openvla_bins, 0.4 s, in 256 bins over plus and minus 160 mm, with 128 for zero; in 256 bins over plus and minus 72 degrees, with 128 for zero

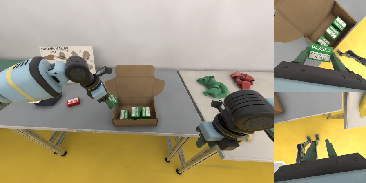R 254 197 358, 0 75 67, 100 0 0, 35. L -135 44 482, 31 57 76, 49 59 -64, 70. Base. Head 0 42. Camera 517, 0 -74 -67

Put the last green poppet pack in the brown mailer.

128 128 128 128 128 128 80 168 147 156 126 160 160 133 128 128 128 128 128
